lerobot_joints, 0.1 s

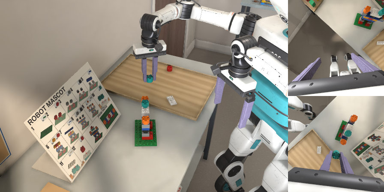R joints 98 53 -87 89 -85 100 -44, 498 -317 219, 0 0 -100, 99 -17 0, 30. L joints 109 25 -85 108 111 -97 85, 368 60 277, 0 0 -100, 0 -100 0, 128. Torso joints 352. Base. Camera 977 673 1001, -32 -71 -63, -91 42 0
{"right_j1.pos": 98.1, "right_j2.pos": 53.0, "right_j3.pos": -86.9, "right_j4.pos": 89.3, "right_j5.pos": -85.2, "right_j6.pos": 99.9, "right_j7.pos": -43.7, "right_grip.pos": 24, "left_j1.pos": 109.1, "left_j2.pos": 25.0, "left_j3.pos": -84.9, "left_j4.pos": 107.9, "left_j5.pos": 110.6, "left_j6.pos": -96.9, "left_j7.pos": 84.9, "left_grip.pos": 100, "t1.pos": 352.0, "forward.pos": 0.0, "left.pos": 0.0, "turn_left.pos": 0.0}

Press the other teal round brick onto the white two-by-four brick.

{"right_j1.pos": 97.8, "right_j2.pos": 44.1, "right_j3.pos": -86.6, "right_j4.pos": 82.8, "right_j5.pos": -85.7, "right_j6.pos": 99.2, "right_j7.pos": -36.7, "right_grip.pos": 0, "left_j1.pos": 109.0, "left_j2.pos": 25.1, "left_j3.pos": -84.9, "left_j4.pos": 107.9, "left_j5.pos": 110.6, "left_j6.pos": -96.9, "left_j7.pos": 84.9, "left_grip.pos": 100, "t1.pos": 351.9, "forward.pos": 0.0, "left.pos": 0.0, "turn_left.pos": 0.0}
